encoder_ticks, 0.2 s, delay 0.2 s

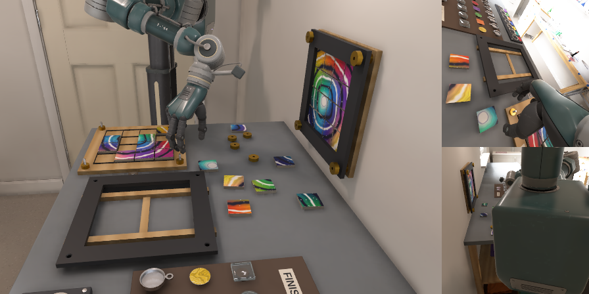R joints 69 115 -89 107 62 -83 117, 209 -641 79, 4 6 -100, -47 -88 -7, 62, tips 15 8 124, 24 85 125, 6 85 125, -10 40 66, -21 39 59. Torso joints 665. Base. Camera 421 -1369 452, -16 87 -46, 98 19 2
2833,3358,1033,3261,2751,1106,3377,62,15,8,124,24,85,125,6,85,125,-10,40,66,-21,39,59,665,0,0,2048

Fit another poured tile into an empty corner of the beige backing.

2836,3273,1053,3175,2693,1185,3212,61,15,8,124,24,85,125,6,85,125,-10,40,66,-21,39,59,666,0,0,2048
